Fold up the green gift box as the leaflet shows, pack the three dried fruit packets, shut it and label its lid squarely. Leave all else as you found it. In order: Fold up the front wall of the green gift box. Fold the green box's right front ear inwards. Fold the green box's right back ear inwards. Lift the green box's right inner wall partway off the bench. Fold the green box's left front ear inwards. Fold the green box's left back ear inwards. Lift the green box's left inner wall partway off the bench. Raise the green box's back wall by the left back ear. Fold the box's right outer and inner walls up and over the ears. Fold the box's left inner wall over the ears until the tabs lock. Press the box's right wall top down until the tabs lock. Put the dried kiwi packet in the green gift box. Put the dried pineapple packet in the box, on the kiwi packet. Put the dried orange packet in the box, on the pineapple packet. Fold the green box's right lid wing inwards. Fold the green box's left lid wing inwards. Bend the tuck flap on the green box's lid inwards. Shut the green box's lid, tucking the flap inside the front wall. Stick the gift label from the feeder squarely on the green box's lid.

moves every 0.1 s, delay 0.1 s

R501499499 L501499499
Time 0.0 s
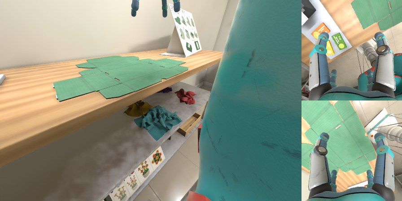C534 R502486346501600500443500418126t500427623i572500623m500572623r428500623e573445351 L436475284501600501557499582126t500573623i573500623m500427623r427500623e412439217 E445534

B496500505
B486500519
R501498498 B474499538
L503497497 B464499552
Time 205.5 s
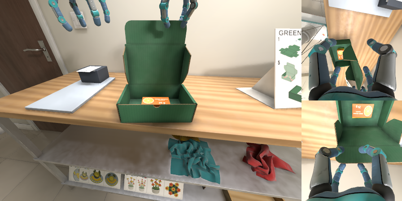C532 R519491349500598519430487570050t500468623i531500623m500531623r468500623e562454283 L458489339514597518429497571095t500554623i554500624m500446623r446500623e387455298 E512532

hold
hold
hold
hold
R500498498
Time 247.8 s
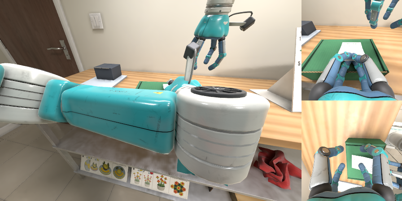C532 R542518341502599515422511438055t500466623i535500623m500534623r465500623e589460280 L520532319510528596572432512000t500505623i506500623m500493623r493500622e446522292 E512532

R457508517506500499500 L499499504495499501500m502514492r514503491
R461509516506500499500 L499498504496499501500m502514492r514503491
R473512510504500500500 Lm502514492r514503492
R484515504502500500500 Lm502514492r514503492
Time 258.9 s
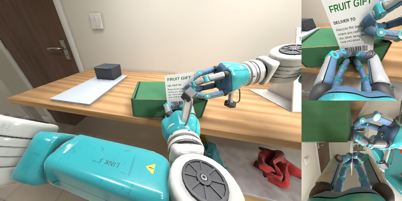C532 R529530315405531505474433430002t500492624i508500623m500507624r493500623e618509251 L520546312511517598572431505018t500516623i516500623m500484623r485500623e443537276 E512532

Ri489500494
hold
Ri489500494m500487493
Rt500508496
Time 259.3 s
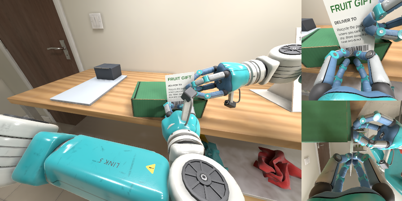C532 R529530315405531505474433430000t500493623i507500623m500506624r493500623e618509251 L520546312511517598572431505018t500516623i516500623m500484623r485500623e443537276 E512532

Rm500487492 Le501496505
Rt500508495i488500493m500486492r512500493 Le503491511
Rt500509495 Lt500502500i502500500m500498500r498500500e504489514
L498498494t500510500i510500500m500490500r489500500
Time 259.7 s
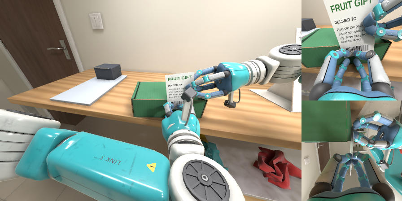C532 R529530315405531505474433430000t500493623i507500623m500506624r493500623e618509251 L520546312511517598572430504018t500516623i516500623m500484623r485500623e444534280 E512532

Ri487500493m500486491 L496498485t500518500i520500500m500482500r481500500e498508490
Rr513500492 L491496484499499499500t500516500i517500500m500484500e492511487
Rm500485491 L484492490499499498500m500489500
R500491499t500510494 L474486498498499498500i504500500
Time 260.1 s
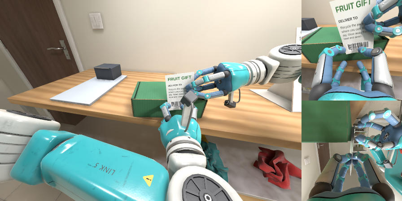C532 R529530315405531505474433430000t500493623i507500623m500506624r493500623e618509251 L517545307510518598571430506050t500533623i532500623m500469623r468500623e441537277 E512532

R500479499 L464481501497499497500
R499472498499500500500 L458478504495498494500
R499473498498500500500 L457476506493498492500
R500481504490502500500e502485508 L461475515489496486500
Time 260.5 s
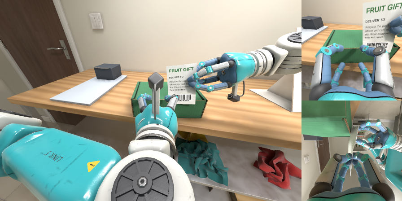C532 R528521315405531505474432431000t500493623i507500623m500506624r493500623e620504252 L501537309510524597566426511056t500535623i534500623m500465623r466500623e425535280 E512532

R499491511479504500500e496485513 L466475525484493479500
R499500518467507500500e489487519 L470475532480489474500
R498505524457510500500e483487523 L471474534478487472500
R499507527451512499500 L475475533477485474500
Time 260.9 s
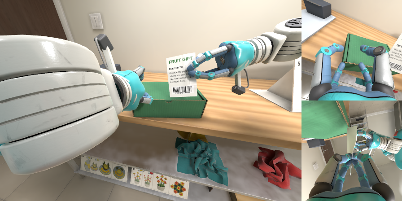C532 R528519321405532501470412464000t500493623i507500623m500506624r493500623e616498260 L486527320510545589536415539056t500535623i534500623m500465623r466500623e415534280 E512532

R498507528451512497500t500511494r514500492e473493525 L480477531477483476500e518502503
R499506523459510497500t500511493r514500491e473500519 L490484522480484482500e526500506
R499504515471507498500i486500492m501484490e479503513 L500491512485488489500e510483522
R499502511478506498500 L505494507488491493500e482453545
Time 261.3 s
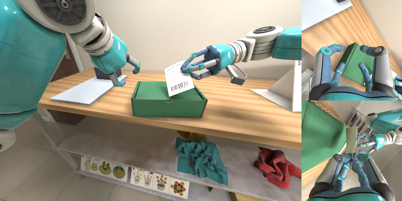C532 R528522331406533494467411531000t500494623i507500623m500506624r493500623e605497268 L480520331510568572498428569056t500535623i534500623m500465623r466500623e421531285 E512532

R498502510480505498500 L502496506488491495500e479450542
R498503511480505498500e482499510 L502496506486489495500e492460529
R499507511479506496500e478502510 L512497505480485493500e505457529
R499510511480506494500 L519496507475480493500e516455529
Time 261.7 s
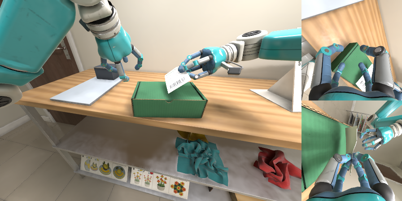C532 R527524336406534491468426559000t500494623i507500623m500506624r493500623e597496273 L482520333506581558481444580056t500535623i534500623m500465623r466500623e417511301 E512532

R499513507487503494500t500511493i487500493m501484491 L521496508472476495500e525458524
R499514502496501495500 L522498507471474497500e530463518
R499508499500501497500 L522497506472474500500e534466514
L520497505475475502500e534471509
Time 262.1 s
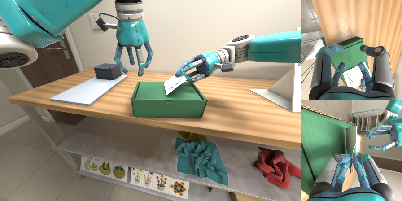C532 R527530339409540489465439572000t500494623i507500623m500506624r493500623e592496275 L491519336497598520447481583056t500535623i534500623m500465623r466500623e430494309 E512532

R500499499500500499500 L512498504485484501500e521483504
L504498501495495500500
L499499499
hold
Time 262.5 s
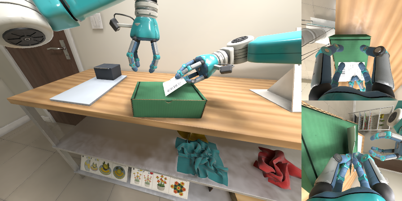C532 R527531339409541489465440572000t500494623i507500623m500506624r493500623e592495275 L496519337493600500433495574056t500535623i534500623m500465623r466500623e436489310 E512532

hold
hold
hold
L499499499
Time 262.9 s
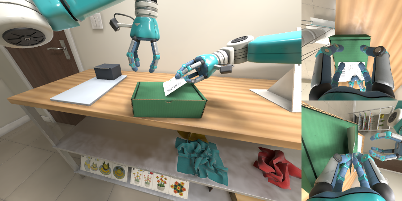C532 R527531339409541489465440572000t500494623i507500623m500506624r493500623e592495275 L495519337493600500433495574056t500535623i534500623m500465623r466500623e436489310 E512532

hold
hold
Rt500512492i488501493m501485490
Ri488501493m501485490
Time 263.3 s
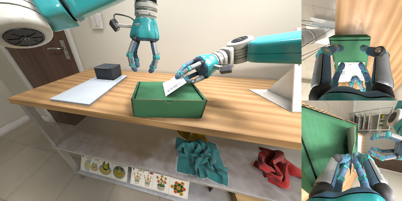C532 R527531339409541489465440572000t500494623i507500623m500506624r493500623e592495275 L495519337493600500433495574056t500535623i534500623m500465623r466500623e436489310 E512532

R500500499500500501500i488501493m501485490 L503502499
R500504498500500502500i488501493m501485491 L509508499e505496501
R499506497500500502500i488501493m501485491 L513512498500500501500e507491502
R499506497500501502500i488501493m501485491 L514512499e508492501
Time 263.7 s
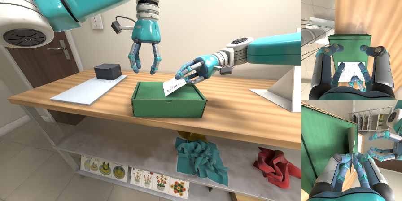C532 R527532339409539489466439572000t500494622i507500623m500506623r493500623e592496275 L497521337493600500433495574056t500535623i534500623m500465623r466500623e437489310 E512532

R499504497500501502500i488501493m501485491 L514513498e510493501
Ri488501493m502485491 L514513498500500501500e511493500
Ri488501493m502485491 L511510499e511494500
Ri488501493m502485491
